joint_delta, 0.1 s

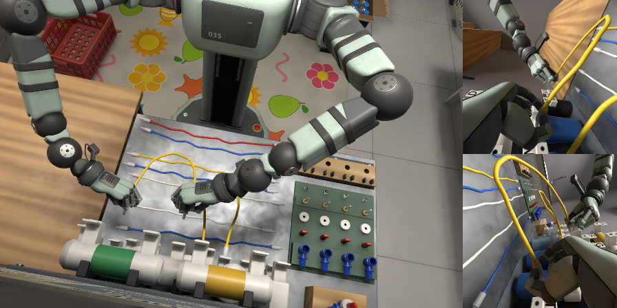R joints 114 40 22 91 -25 -24 -115, 579 -171 118, 45 25 -86, -1 96 27, 3, tips 15 27 90, 15 48 91, 6 38 53, -8 36 47. L joints 110 27 55 96 5 -6 -107, 578 -25 189, 44 -23 -87, 0 97 -25, 2, tips 14 -28 90, 16 -48 92, 6 -38 53, -9 -37 46. Torso joints 725. Base. Camera 755 37 956, -41 3 -91, -16 98 10

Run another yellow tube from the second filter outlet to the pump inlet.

R454478524425488458525497t501506498i502494497m500500500r500500500 L480481498444496465507498t501493497i501507496m500500500r500500500 B500500500
